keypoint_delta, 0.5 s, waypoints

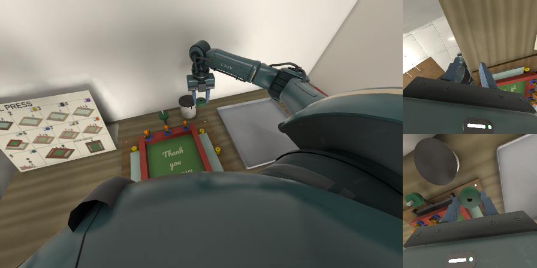R -2 411 508, 1 100 1, 99 -1 14, 47. L -449 328 -7, 0 100 -1, 24 1 97, 45. Base. Head -31 53. Camera 1364, 0 80 60, 100 0 0

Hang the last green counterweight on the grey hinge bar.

R315467487511500491487501508 L500500500 B500500500
